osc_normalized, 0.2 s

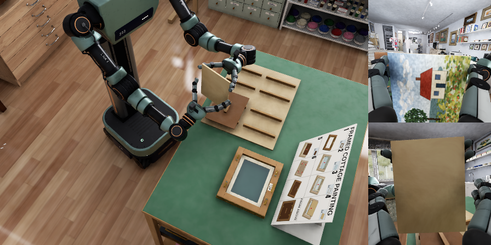R 584 24 1017, 0 92 38, 100 0 -1, 126, tips 0 -91 135, 12 89 137, -12 90 136. L 583 35 1095, 0 -98 19, -100 0 1, 126, tips 0 82 141, 12 -83 141, -12 -84 140. Base. Camera 1137 -702 2153, -39 38 -84, 72 69 -2

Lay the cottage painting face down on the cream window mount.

[-0.001, 0.061, 0.004, 0.000, 0.000, 0.000, -1.00, 0.000, 0.000, 0.000, 0.000, 0.000, 0.000, 0.000, 0.000, 0.000, 0.000, 0.000, 0.000, 0.000, 0.000, 0.000, -1.00, 0.000, 0.000, 0.000, 0.000, -0.007, 0.000, 0.000, 0.000, 0.000, 0.000, 0.000, 0.000]
